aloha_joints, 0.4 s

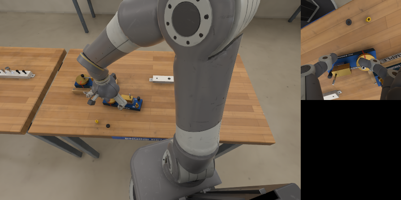R joints 7 13 41 124 -27 54 -17, 419 210 99, 0 0 -100, 72 70 0, 52, tips 0 -47 173, 30 124 157, 0 28 161, -30 125 157. Torso joints 745. Base. Camera 7 137 720, 51 -15 -85, -28 -96 0
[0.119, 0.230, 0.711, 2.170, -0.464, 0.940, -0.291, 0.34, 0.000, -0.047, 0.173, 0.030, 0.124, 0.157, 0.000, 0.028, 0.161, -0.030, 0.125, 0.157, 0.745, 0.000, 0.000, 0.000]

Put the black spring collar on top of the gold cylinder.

[0.066, 0.240, 0.707, 2.193, -0.463, 0.909, -0.155, 0.22, 0.000, -0.030, 0.158, 0.030, 0.124, 0.157, 0.000, 0.026, 0.160, -0.030, 0.125, 0.157, 0.745, 0.000, 0.000, 0.000]
